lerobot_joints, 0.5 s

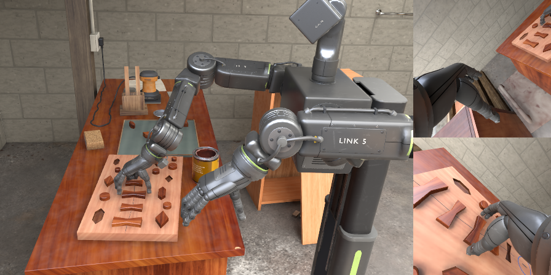R joints 96 8 -115 88 57 -62 94, 567 42 48, 0 0 -100, 100 2 0, 74, tips 12 -4 104, 20 82 105, 5 83 105, -9 34 52, -18 33 48. L joints 47 127 -40 123 112 -50 9, 353 447 272, 0 0 -100, -100 0 0, 81, tips 13 10 103, 18 -89 104, 3 -90 105, -11 -90 102, -24 -88 86. Torso joints 788. Base. Camera 393 1040 720, -3 -90 -44, -100 1 4
{"right_j1.pos": 96.4, "right_j2.pos": 8.3, "right_j3.pos": -115.2, "right_j4.pos": 87.8, "right_j5.pos": 56.8, "right_j6.pos": -62.4, "right_j7.pos": 93.6, "right_grip.pos": 91, "right_thumb_x.pos": 12.1, "right_thumb_y.pos": -3.7, "right_thumb_z.pos": 104.2, "right_index_x.pos": 19.7, "right_index_y.pos": 82.4, "right_index_z.pos": 105.3, "right_middle_x.pos": 5.1, "right_middle_y.pos": 82.6, "right_middle_z.pos": 105.0, "right_ring_x.pos": -8.5, "right_ring_y.pos": 33.7, "right_ring_z.pos": 51.8, "right_little_x.pos": -17.9, "right_little_y.pos": 32.8, "right_little_z.pos": 47.9, "left_j1.pos": 46.8, "left_j2.pos": 127.2, "left_j3.pos": -39.7, "left_j4.pos": 123.5, "left_j5.pos": 112.4, "left_j6.pos": -50.5, "left_j7.pos": 8.7, "left_grip.pos": 100, "left_thumb_x.pos": 12.6, "left_thumb_y.pos": 10.4, "left_thumb_z.pos": 103.3, "left_index_x.pos": 17.7, "left_index_y.pos": -89.1, "left_index_z.pos": 104.2, "left_middle_x.pos": 3.3, "left_middle_y.pos": -89.6, "left_middle_z.pos": 105.2, "left_ring_x.pos": -10.6, "left_ring_y.pos": -90.1, "left_ring_z.pos": 102.1, "left_little_x.pos": -23.7, "left_little_y.pos": -87.9, "left_little_z.pos": 85.7, "t1.pos": 788.0, "forward.pos": 0.0, "left.pos": 0.0, "turn_left.pos": 0.0}

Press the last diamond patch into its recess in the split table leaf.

{"right_j1.pos": 102.4, "right_j2.pos": 25.6, "right_j3.pos": -117.5, "right_j4.pos": 104.9, "right_j5.pos": 54.6, "right_j6.pos": -64.6, "right_j7.pos": 96.8, "right_grip.pos": 45, "right_thumb_x.pos": 12.8, "right_thumb_y.pos": 14.7, "right_thumb_z.pos": 104.3, "right_index_x.pos": 19.6, "right_index_y.pos": 65.6, "right_index_z.pos": 105.4, "right_middle_x.pos": 5.1, "right_middle_y.pos": 65.8, "right_middle_z.pos": 105.0, "right_ring_x.pos": -8.6, "right_ring_y.pos": 33.8, "right_ring_z.pos": 55.2, "right_little_x.pos": -17.3, "right_little_y.pos": 32.5, "right_little_z.pos": 50.4, "left_j1.pos": 46.8, "left_j2.pos": 127.1, "left_j3.pos": -39.7, "left_j4.pos": 123.4, "left_j5.pos": 112.3, "left_j6.pos": -50.5, "left_j7.pos": 8.7, "left_grip.pos": 100, "left_thumb_x.pos": 12.6, "left_thumb_y.pos": 10.4, "left_thumb_z.pos": 103.3, "left_index_x.pos": 17.7, "left_index_y.pos": -89.1, "left_index_z.pos": 104.2, "left_middle_x.pos": 3.3, "left_middle_y.pos": -89.6, "left_middle_z.pos": 105.2, "left_ring_x.pos": -10.6, "left_ring_y.pos": -90.1, "left_ring_z.pos": 102.1, "left_little_x.pos": -23.7, "left_little_y.pos": -87.9, "left_little_z.pos": 85.7, "t1.pos": 788.0, "forward.pos": 0.0, "left.pos": -0.1, "turn_left.pos": 0.0}
